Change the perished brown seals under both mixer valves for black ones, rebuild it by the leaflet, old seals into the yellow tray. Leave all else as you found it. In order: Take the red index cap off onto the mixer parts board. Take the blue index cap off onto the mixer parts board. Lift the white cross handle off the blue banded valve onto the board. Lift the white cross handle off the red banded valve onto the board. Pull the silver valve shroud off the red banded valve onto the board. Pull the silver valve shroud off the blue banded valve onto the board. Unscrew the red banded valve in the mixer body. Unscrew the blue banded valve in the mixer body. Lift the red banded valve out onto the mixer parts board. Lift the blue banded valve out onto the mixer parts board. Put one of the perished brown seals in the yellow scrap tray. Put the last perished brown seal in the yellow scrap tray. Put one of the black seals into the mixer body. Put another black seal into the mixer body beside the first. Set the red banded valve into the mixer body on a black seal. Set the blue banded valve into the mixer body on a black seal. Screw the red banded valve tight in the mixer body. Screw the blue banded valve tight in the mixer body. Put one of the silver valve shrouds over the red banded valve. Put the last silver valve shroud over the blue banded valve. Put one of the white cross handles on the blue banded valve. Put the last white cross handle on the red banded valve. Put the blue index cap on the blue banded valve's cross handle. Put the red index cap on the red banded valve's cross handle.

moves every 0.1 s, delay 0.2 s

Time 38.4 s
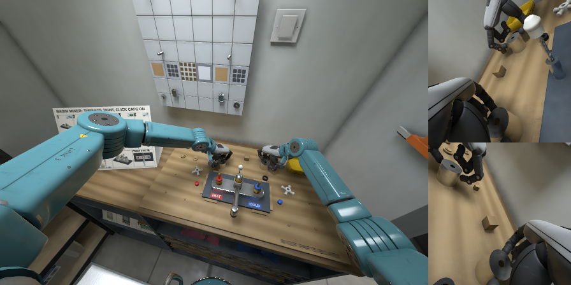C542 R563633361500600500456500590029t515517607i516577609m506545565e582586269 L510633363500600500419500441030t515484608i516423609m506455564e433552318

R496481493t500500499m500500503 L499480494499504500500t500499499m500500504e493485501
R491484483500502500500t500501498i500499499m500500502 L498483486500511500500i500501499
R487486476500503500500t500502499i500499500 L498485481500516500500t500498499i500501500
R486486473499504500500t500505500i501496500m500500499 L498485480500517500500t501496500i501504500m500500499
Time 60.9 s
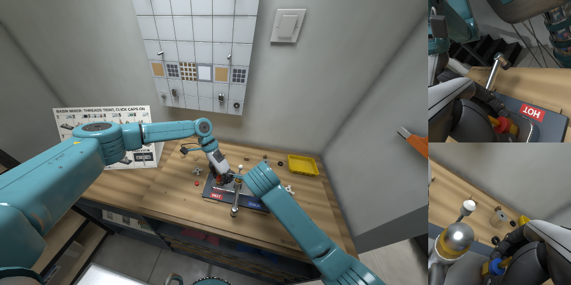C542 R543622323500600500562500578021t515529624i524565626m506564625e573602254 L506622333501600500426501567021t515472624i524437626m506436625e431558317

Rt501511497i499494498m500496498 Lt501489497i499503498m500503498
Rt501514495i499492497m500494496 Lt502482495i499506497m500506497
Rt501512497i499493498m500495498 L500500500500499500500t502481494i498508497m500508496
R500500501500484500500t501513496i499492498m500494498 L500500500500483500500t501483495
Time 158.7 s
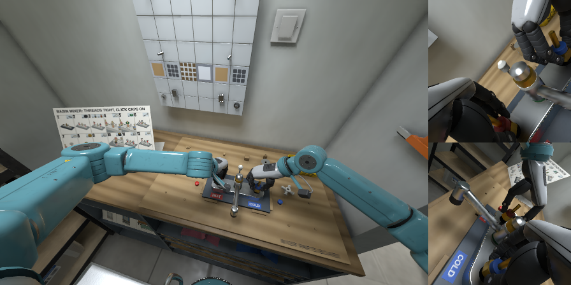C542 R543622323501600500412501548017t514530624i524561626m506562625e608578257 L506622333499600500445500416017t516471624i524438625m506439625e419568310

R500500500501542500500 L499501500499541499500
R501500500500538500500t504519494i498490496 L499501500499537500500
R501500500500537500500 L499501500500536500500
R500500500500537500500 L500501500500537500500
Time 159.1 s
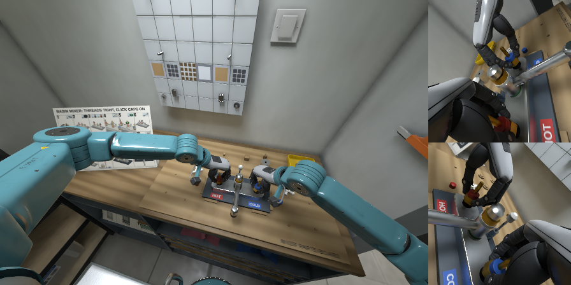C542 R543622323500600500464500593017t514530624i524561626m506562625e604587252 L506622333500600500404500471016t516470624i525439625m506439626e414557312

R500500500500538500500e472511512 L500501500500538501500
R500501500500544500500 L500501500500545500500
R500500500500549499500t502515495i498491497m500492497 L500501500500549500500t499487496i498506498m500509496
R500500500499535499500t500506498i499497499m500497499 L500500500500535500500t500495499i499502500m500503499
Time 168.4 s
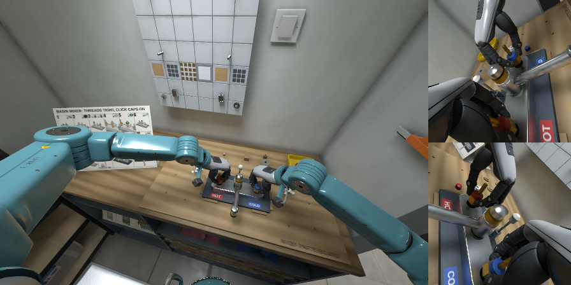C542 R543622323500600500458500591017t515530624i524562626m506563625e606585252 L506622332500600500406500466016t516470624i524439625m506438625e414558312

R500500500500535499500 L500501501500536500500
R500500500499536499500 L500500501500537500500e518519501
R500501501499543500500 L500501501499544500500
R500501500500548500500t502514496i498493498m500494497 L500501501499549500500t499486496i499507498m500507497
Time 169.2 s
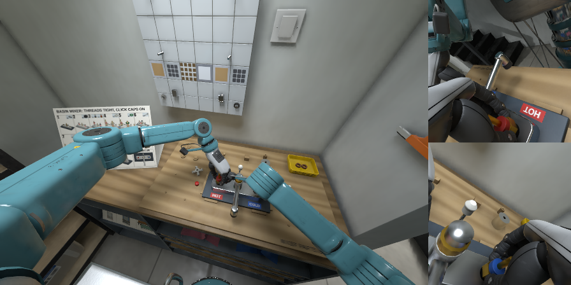C542 R543622323499600501558500581017t514530624i524562625m506562625e581597257 L506622333500600500424501565017t517470624i524438625m506438625e431561316

R500501500500453499500t500498500i500503500m500503500 L500501501500452501500t500502500i500498500m500498500
R500500500500456500500t500496500i500506500m500506500 L500500501500456500500t500505500i500495500m500494500e472488495
R500500500500460501500t500494500i500507500m500506500 L500500499500459499500t499506500i499493500m500493500e479493495
R500500500500461501500t500496500m501505500 L500499499500461499500t499504500i500495500m501494500
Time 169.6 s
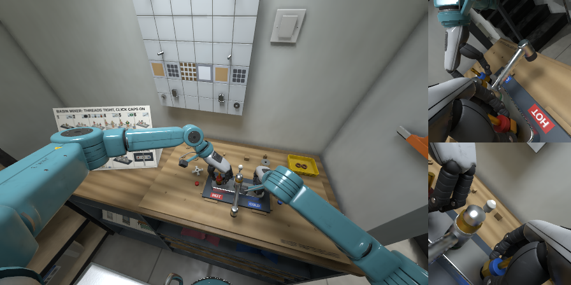C542 R543622324501600500510500599023t515527624i525565625m506565625e593594254 L506623333499600500402499518023t516473624i524435625m506435626e420560314

R500500500500461500500t500498500i499503500 L500500499500461499500m501497500
R501500500500460500500 L500500500500460500500
R501500500499456500500 L501500501500455500500
R501500500499452500500 L501499501500450499500
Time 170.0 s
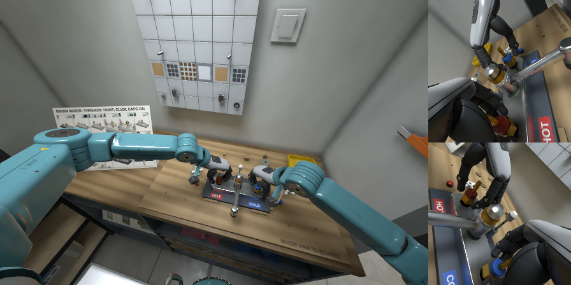C542 R543622323501600501461500592033t515522624i524571625m506571625e604587252 L506622332499600500405499468033t516477624i524429625m506429626e414559312

R500500500499448501500 L501499501501446499500
R500500501500446501500 L500500501501444500500
R499499501500445501500 L500500501500443501500e547522500
R499499500499448501500 L500500500500447501500
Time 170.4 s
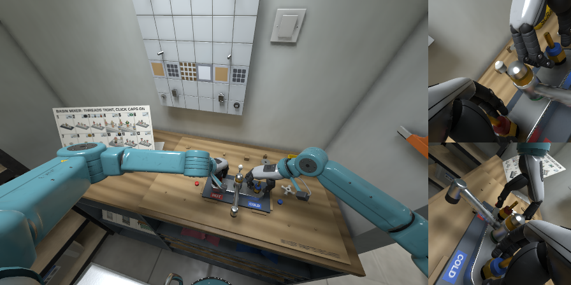C542 R543622323501600500407501537034t515522624i524571625m507571625e607578257 L506622333501600500458500409033t516478624i524429625m507429626e419569310

R499499500500467500500 L500500499500467501500
R499500500500488500500 L500501499500487501500
hold
Rt500504500i500497500m500497500 L500500500500500501500t500497500i500503500m500504500
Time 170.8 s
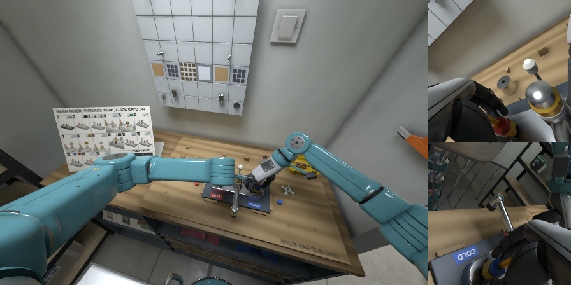C542 R543622323500600500402500480034t515522624i524571625m507571625e598574269 L506622333501600500515500401033t516478624i524429625m507429626e436577309

Rt500506500i500495500m500495500 Lt500495500i500505500m500506500
R500500500 Li500505500
Rt500505500i500495500m500495500 Lt499496500i500506500m500506499
Rt500504500i500495500m500495500 Lt499496500i500506500m500506499
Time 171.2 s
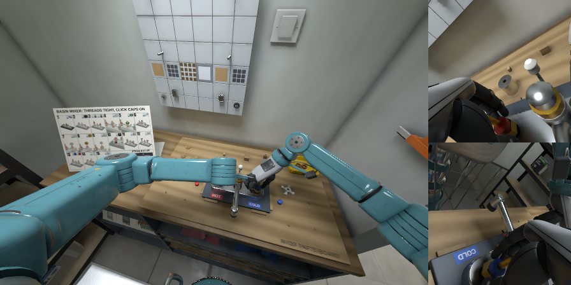C542 R543622323500600500402500478026t515526624i524568625m507568625e597574269 L506622333500600500518500402027t516475624i524433626m507433626e437577309

Rt500499500i500495500m500495500 Li500506500m500506500
Rt500499500i500495500m500499500 Lt500501500i499506500m499500500
Rt501505498i500498499m500498499 Lt501494499i499503499m500503499
Rt501514497i499496499m500496498 L500501499t501486496i498505498m500506497
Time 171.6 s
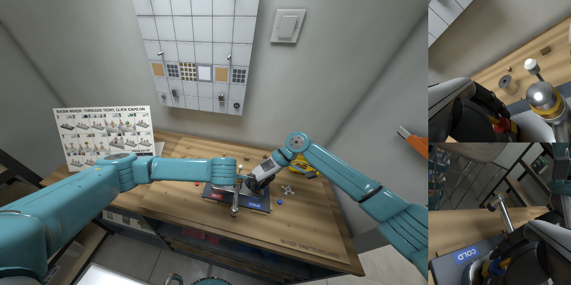C542 R543622323500600500402500478021t515527625i524563626m507564626e597574269 L506622333500600500518500402020t515472625i525438626m507437626e437577309

Rt501516496i499496498m499494498 Lt502480494i498508496m500509496
R500500500500504500500t501514496i499495498 L500500499500504500500t501488497i499506498m500506498
R500500500500522500500i499494498m500493498 L500500500500523500500
R500500500500542499500 L500500500500544500500m500506497e461482504
R500500500500552500500 L500500500500553500500t501488496
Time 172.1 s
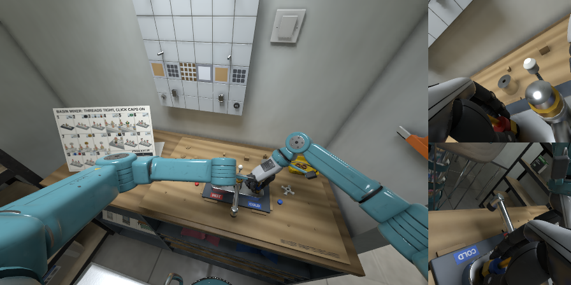C542 R543622323500600500402500479018t515530624i524563625m506563625e598574269 L506622333500600500517500401017t515470624i524438625m506438625e436577309

R500500500500553501500t502515496i499492498m500493497 L500501500500554500500t501485495i498508497m499507496
R500500499501552501500t502517495i498491497m499492496 L500501500499554500500t501483495i498509497m499508497e466474500
R500500499500552500500t503518495 L500501499499553500500e477468504
R500500500500548501500e491521489 L499501500499548499500t500484495
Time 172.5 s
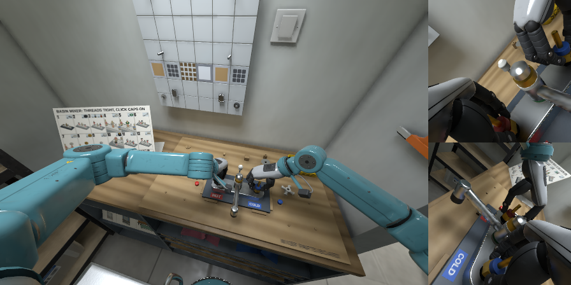C542 R543622324501600500412501547017t514530624i524563625m507563625e608578257 L506622333499600500448500415017t516470624i524439625m506438625e420569310

R500500501500542501500 L499500500499542499500
R500500500500538500500 L499500501500538499500
R500500500500537499500 L500501501500537500500
R500500501500537499500 L500501501500537500500
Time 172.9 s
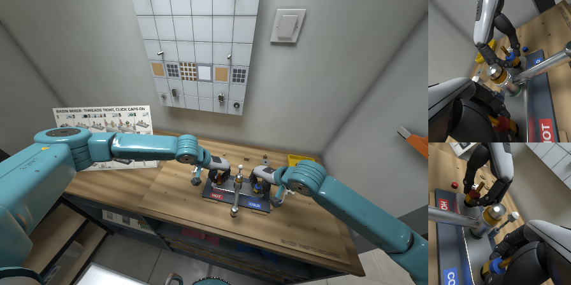C542 R543622323500600500456500590017t514531624i524563625m506563625e606585252 L506622332499600500407499463016t516470624i524439625m505438625e414557312

R500500501500537500500 L500501501500538500500
R500500501500543500500 L500501501500544500500
R500500501500549500500t502515496i499492498m500493498e455512516 L500501501500550500500t500487496i499508497m500507497
R500500501499536499500t501506498i499497499m500497499 L501500500500537500500t500495499i499503499m500503499
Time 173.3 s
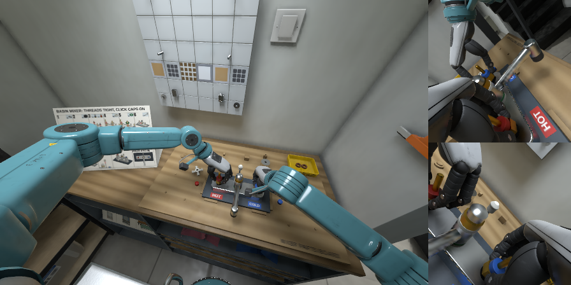C542 R543622323500600500516500599017t515531624i524563625m506563625e595592254 L506622333500600500403500523016t516470624i524438625m505438625e420557314

Rt501500500i500501500m500501500 Lt500501500i500499500m500499500
R500500500500486499500t501499500i500502500 L500500500500485501500
R500501500500461500500t501499500i500502500m500502500 L500501501500460501500t499501500i500498500m500498500
R500501500499454500500t500499500i500503500m500503500e543486487 L499501500500453500500t499502500i500498500m500497500
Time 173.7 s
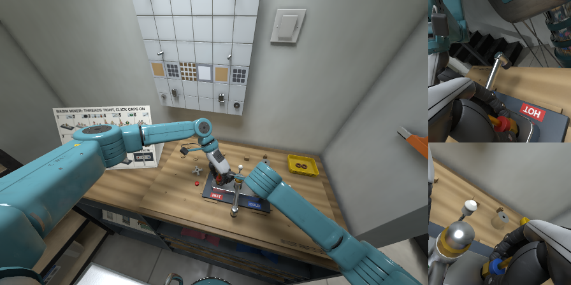C542 R543622323500600500560500580018t514529624i524563625m506563625e582596258 L506622333501600500426501567018t517471624i524438625m505438625e431560316

R501500500500458500500t499496500i500505500m500505500 L500500500500458500500t500504500i499496500m500495500
R501500500500462500500t500494499i500506500m500506500 L500500500500462500500t500507500i499493500m500494500
R500500500499463500500m501504500 L500500499500463500500t500504500m501495500
R500500500499463500500t500497500 L500499499500463499500i500497500
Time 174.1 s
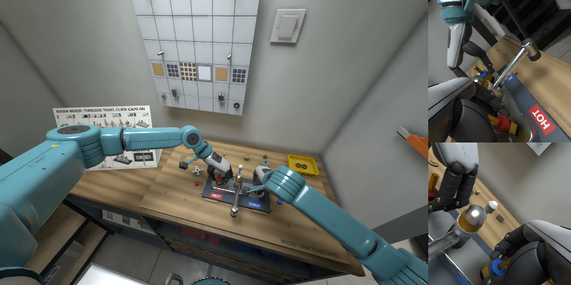C542 R543622324500600500514500599023t515527625i524565625m506565625e597591254 L506623333500600500402500520022t515473624i524435626m505435625e418557314

R500501500500462501500t500500501 L500500499500462499500
R501501499499458501500m500501500 L500500500500458500500
R501500500499453500500t500501500 L501500501500452500500
R501500501500450500500 L501499502501448499500
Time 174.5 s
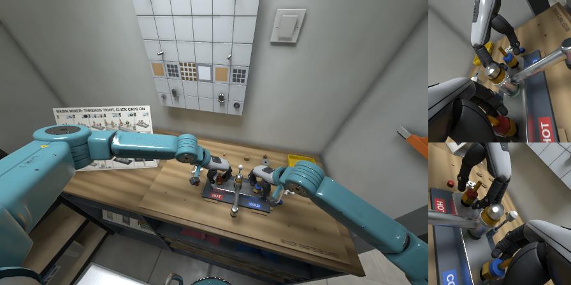C542 R543622323501600500454500589033t515522624i524571625m506570625e606584252 L506623332500600500408499460033t515478624i524429626m506430625e414558312

R500500501500449501500 L501499502501447500500
R500500500499447501500 L500500501500446500500e542523501
R500499501499446501500 L500501500500444500500
R499499501500457501500 L500500499500456501500
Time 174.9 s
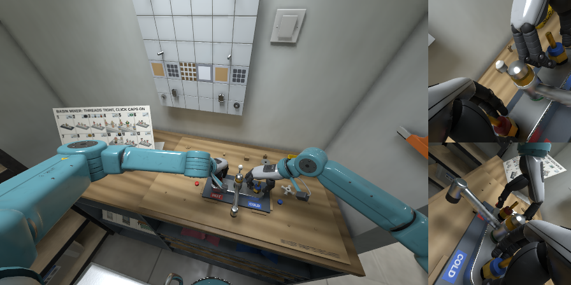C542 R543623323501600500407501537033t515523624i524571625m506571625e607577259 L506622333501600499459500409033t515478624i524429626m506429625e422569311

R499499500500478500500 L500500499500478502500
hold
hold
hold
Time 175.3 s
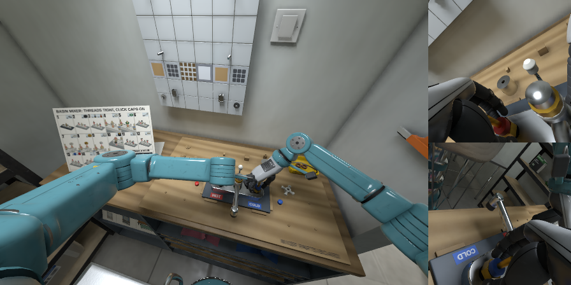C542 R543622323499600500402500479033t515523624i524571625m506571625e598573269 L506622333501600500517500401033t515478624i524429626m506429625e437576310

Rt500505500i500496500m500495500 L500500500500500500500t500495500i500506500m500505500
hold
Rt500505500i500496500 Lt500495500i500506500
Rt500504500i500496500m500495500 Lt500496500i500506500m500505500
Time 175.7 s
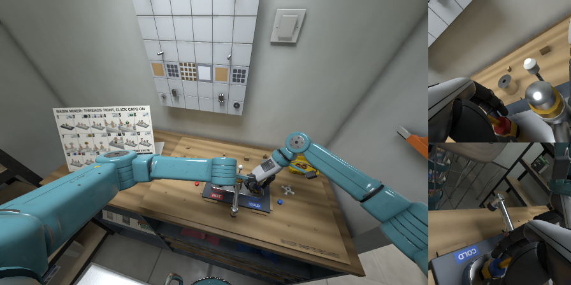C542 R543622323500600500402500479032t515523624i524570625m506570625e598573270 L506622333500600500518500402032t515477624i524430626m506430625e437576310

Rt500504500i500496500m500495500 Lt500497500i500506500m500505500
Rt500504500i500496500m500495500 Lt500501500i500506500
Rt500499500i500495500m500501500 Lt500498499i499503499m500501499
Rt500504499i500499500m500498499 L500501499t501490497i499505498m500503498
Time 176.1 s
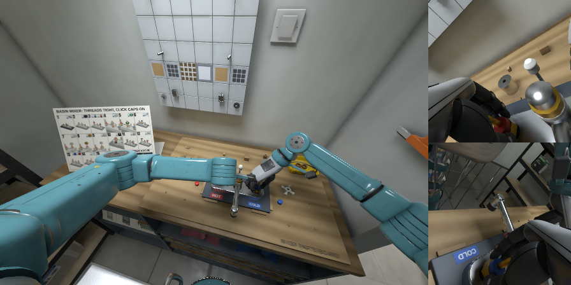C542 R543622323500600500402500479021t515529625i524565625m506564625e598573270 L506622333500600500518500402020t515472624i524437626m506436625e437576310

Rt501511497i499496499m500495498 Lt501482495i498508497m500506497
Rt501515496i499496498m500493497 Lt501485496
R500501500500512500500t501513496i499495498 L500500500500512500500t501486496e489493503
R500501500500533500500t501513496i499494498m500493497 L500500500500534500500t501486496i498509497m499507498
R500500499500548500500m500493498 L500500500500550500500
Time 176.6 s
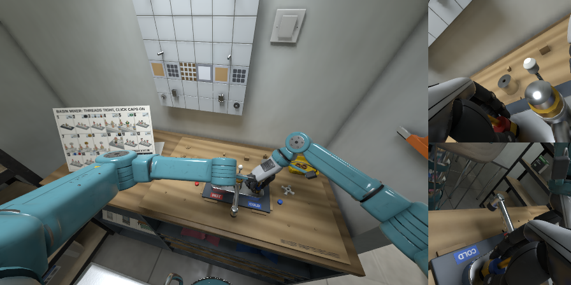C542 R543622323500600500402500479018t515530624i524563625m506563625e598573270 L506622333500600500518500402017t515470624i524438626m507437625e437576310

R500500499500552500500t501513496 L500500500500554500500t502484495i498510496m500507497e456477500
R499500500500552501500t502516495i498492498m499492497e514514473 L499500500500555500500i499510497m500507497
R499501500500552501500t503518495m499490497e502522476 L499501500499556500500i499509497
R500500500501550501500 L499501500499552500500t501484495e483469504
